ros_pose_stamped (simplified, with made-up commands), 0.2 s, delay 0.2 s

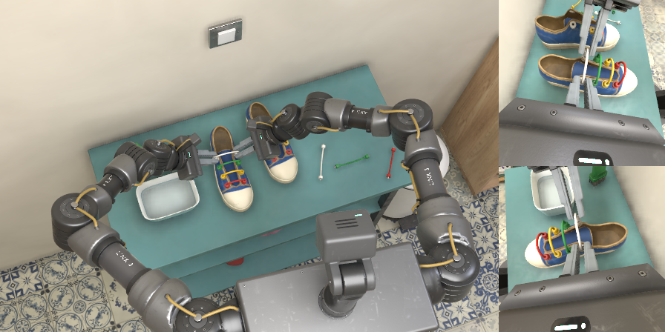R 583 57 897, 7 68 -73, 99 5 14, 10. L 580 134 898, 12 -73 -67, -99 -3 -15, 10. Base. Camera -175 261 2674, 37 -11 -92, -23 -97 3
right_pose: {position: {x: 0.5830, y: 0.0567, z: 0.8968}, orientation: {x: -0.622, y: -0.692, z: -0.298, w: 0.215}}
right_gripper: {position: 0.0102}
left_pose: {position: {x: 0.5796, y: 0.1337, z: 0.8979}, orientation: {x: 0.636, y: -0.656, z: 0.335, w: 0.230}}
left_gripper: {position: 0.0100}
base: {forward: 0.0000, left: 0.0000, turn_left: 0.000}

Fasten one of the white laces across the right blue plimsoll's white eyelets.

right_pose: {position: {x: 0.5853, y: 0.0655, z: 0.8807}, orientation: {x: -0.622, y: -0.691, z: -0.298, w: 0.215}}
right_gripper: {position: 0.0004}
left_pose: {position: {x: 0.5822, y: 0.1219, z: 0.8820}, orientation: {x: 0.632, y: -0.657, z: 0.336, w: 0.234}}
left_gripper: {position: 0.0000}
